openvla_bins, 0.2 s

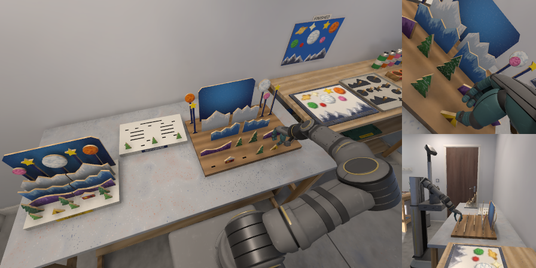R 357 33 866, -1 65 76, -31 -72 62, 17, tips 12 24 104, 18 54 105, 4 54 106. Base. Head -18 49. Camera 760, 0 -66 -75

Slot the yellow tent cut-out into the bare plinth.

132 131 131 128 128 128 54 128 128 128 128 128 128 128 128 128 128 128 128 128 128
